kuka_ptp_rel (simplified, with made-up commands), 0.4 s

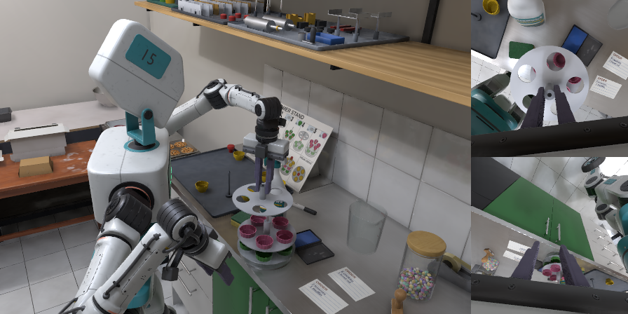R joints 135 114 -88 131 120 -105 -17, 264 -369 212, 34 37 -87, -73 68 0, 44. L joints 121 4 -95 74 121 -96 -53, 429 -32 240, -1 0 -100, 84 -55 -1, 20. Torso joints 386. Base. Camera 197 -1117 878, 12 89 -43, 99 -12 2

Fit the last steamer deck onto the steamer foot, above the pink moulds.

R: PTP_REL {A1 -0.02, A2 0.02, A3 -0.07, A4 -0.07, A5 -0.06, A6 0.02, A7 -0.10}
L: PTP_REL {A1 -1.37, A2 -3.48, A3 -1.01, A4 -5.47, A5 -0.71, A6 0.12, A7 -1.96}
L: GRIP(11.9)
